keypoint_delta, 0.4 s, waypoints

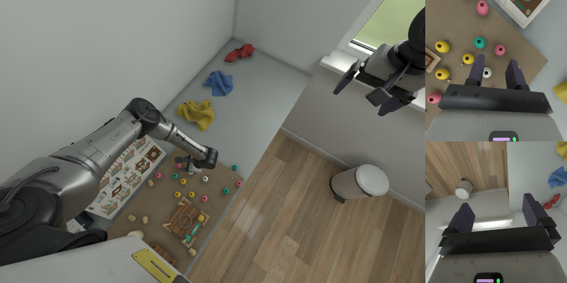R 345 342 253, 0 100 0, -83 0 56, 94. L -132 860 230, -67 74 4, 7 1 100, 43. Base. Camera 1790, 0 92 38, 100 0 0

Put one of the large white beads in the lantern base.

R500500500 L498534566501500503500501503 B499500500
